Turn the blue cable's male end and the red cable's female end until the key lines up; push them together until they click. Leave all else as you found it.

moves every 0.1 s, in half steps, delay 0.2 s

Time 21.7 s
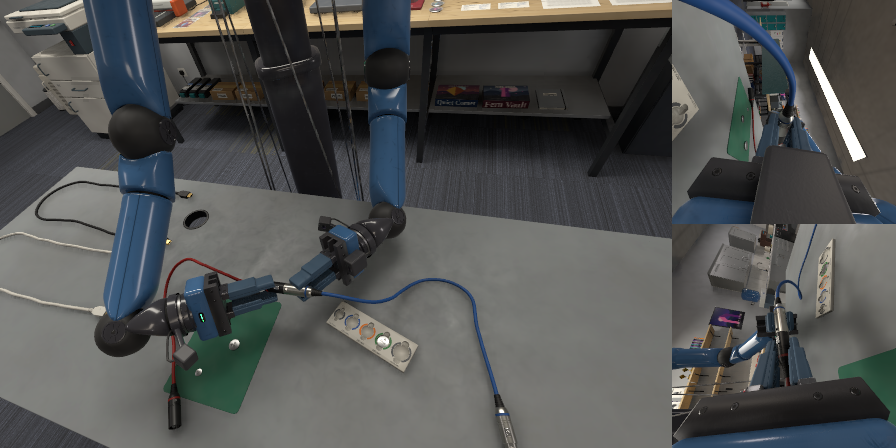C549 R457619321593516533500590457018e409566368 L466617317428488431493403524018e516579424

hold
hold
L502500502
L510498515502498500500
L522496531508498499500
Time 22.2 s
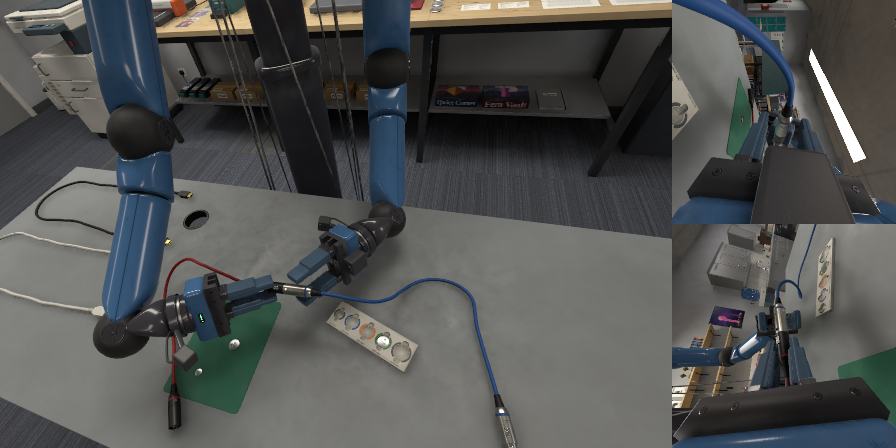C549 R456619321592516534500591458018e409566368 L467617317429488431493403523047e517580424

R502498502496500499500 L533486541517498494500
R503498506492498501500 L537474543523498491500
R503500508485494504500 L536462533530496490500
R503502510481490506500 L532452518536496491500
R502504512473488507500 L529450510536494491500
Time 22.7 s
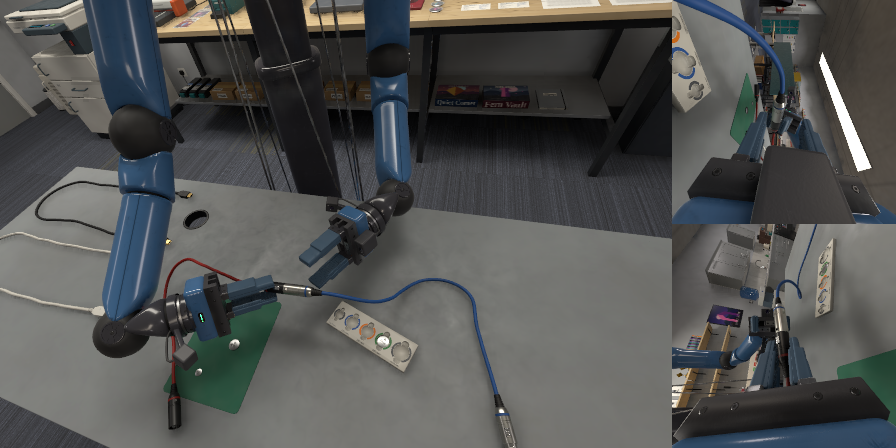C549 R457619321592519535499589454018e409568370 L474613326430502429488401509047e519582444

R504506517459482509500 L527454508534494488500
R505508523446478509500 L523458507532496490500
R504512529442478509500 L521464507527496491500
R502520533443480507500 L517472506523496493500
R495530538441484506500 L513476506519496494500
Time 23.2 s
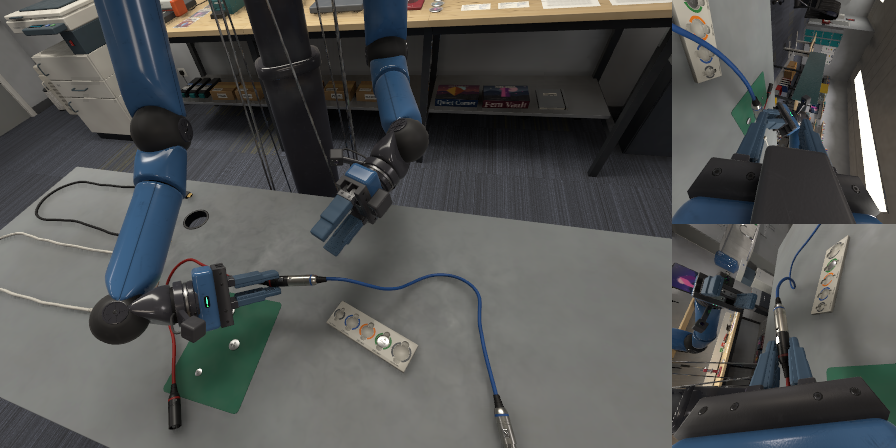C549 R457620325585537538502569428018e412572378 L481602329434529430480404479047e519581450

R489542541440490508500 L512480504515498496500
R485548540444494509500 L508484503510498497500
R487550535453496506500 L506488503508498497500
R493546523465494503500 L504492503506500499500
R498540514478494501500
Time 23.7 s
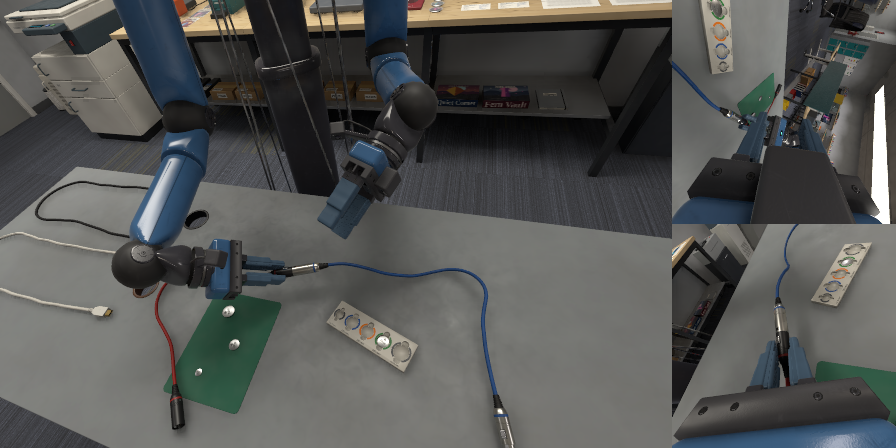C549 R455631336576562518509517402018e413581406 L485595331439544434476411462047e519581448

R501528506486496500500 L502498498502500500500
R502518502492498501500
hold
hold
hold
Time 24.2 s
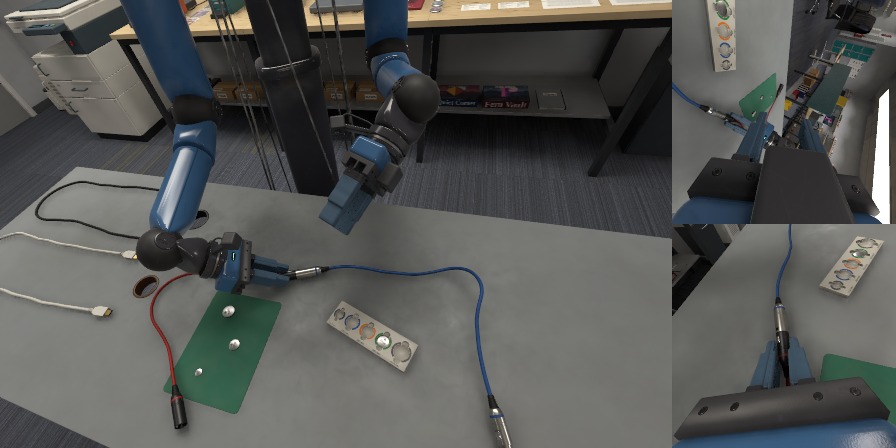C549 R455639339575565510513500401018e413581410 L486594330439546436476412460047e519581447

hold
R500500500500500500529
hold
hold
hold
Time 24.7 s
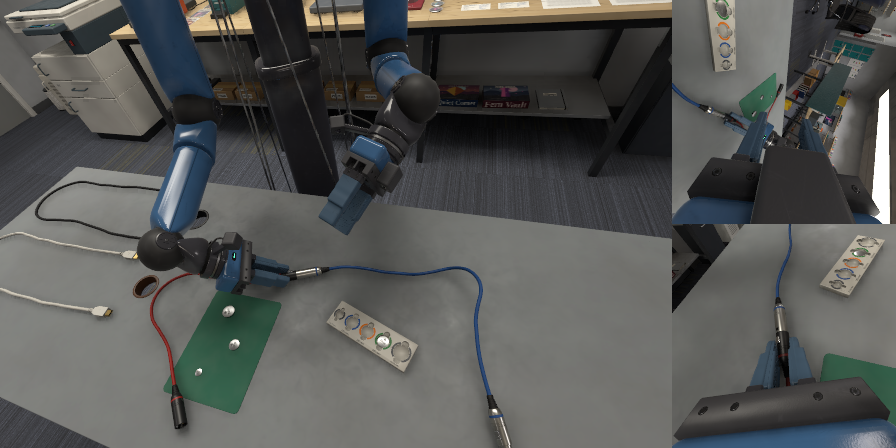C549 R455639339575565510513500401018e413581410 L485594331439546436476412460047e519581447

hold
hold
R500494500
R500480500
R498464500
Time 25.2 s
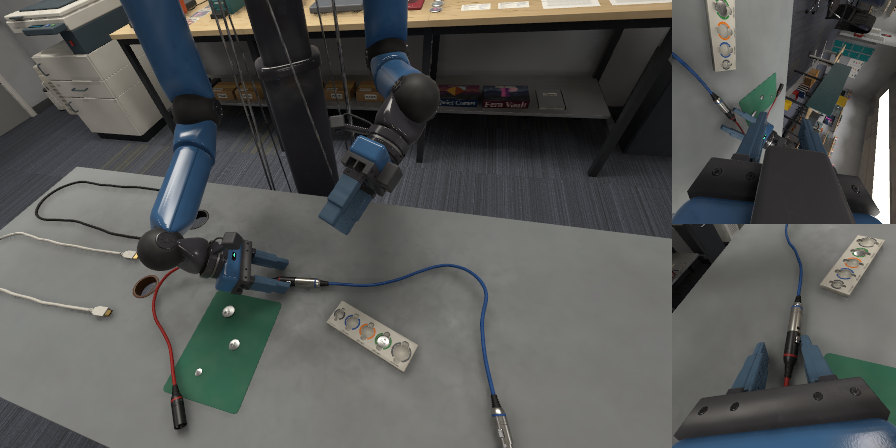C549 R455639339575565510513500401047e413581411 L485594331439546436476412460047e519581447

R490448499
R478440499
R468440498
R464446495
R466454496
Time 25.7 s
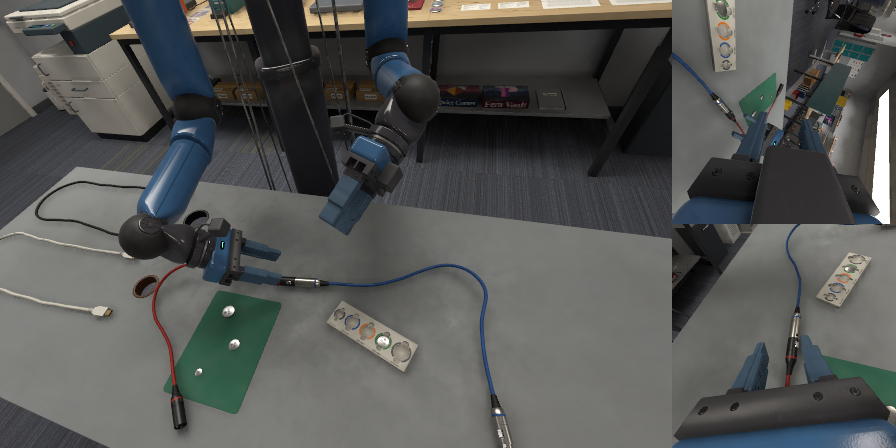C549 R452628338575566509513500401047e413581412 L485594331439546436476412460047e519581447

R474468497
R488484498
hold
hold
hold
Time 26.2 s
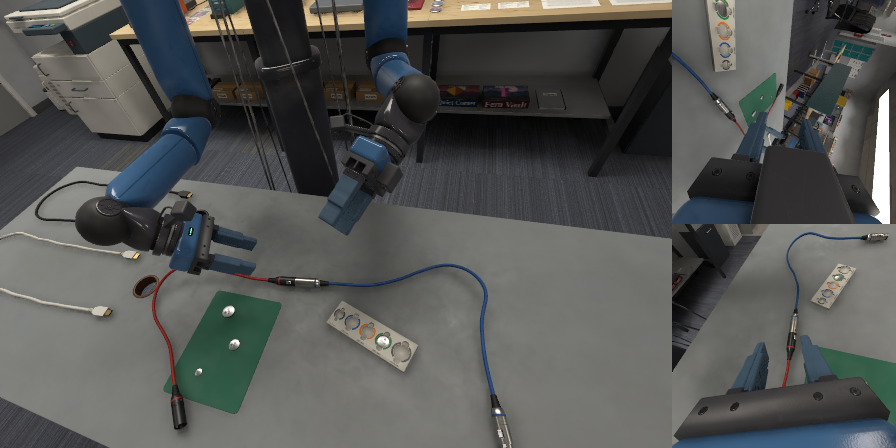C549 R445618337575565510513500401047e413581411 L485594331439546436476412460047e519581447

hold
hold
hold
hold
hold
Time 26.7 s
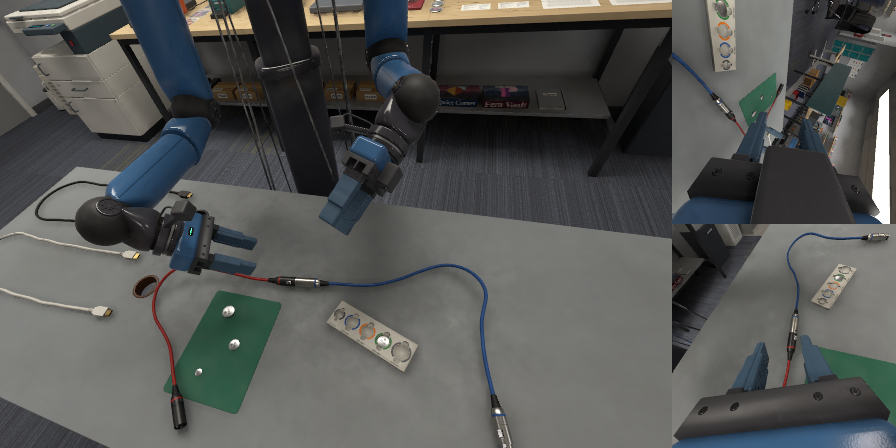C549 R445618337575565510513500401047e413581411 L485594331439546436476412460047e519581447

hold
hold
hold
hold
hold
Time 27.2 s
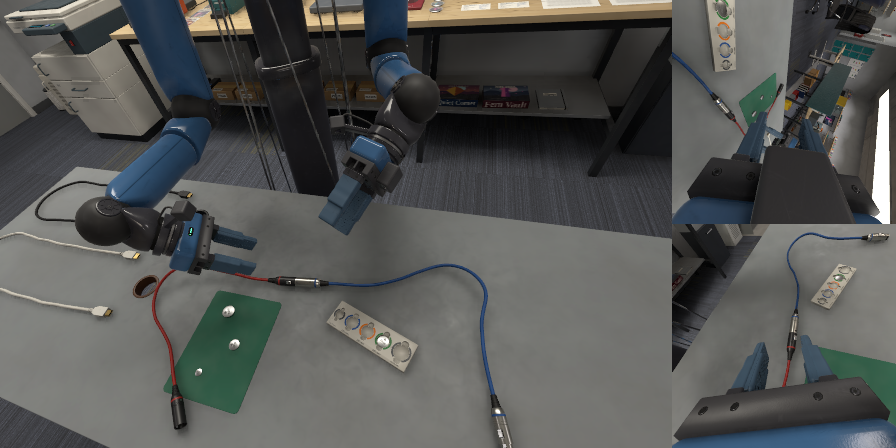C549 R445618337575565510513500401047e413581411 L485594331439546436476412460047e519581447

done
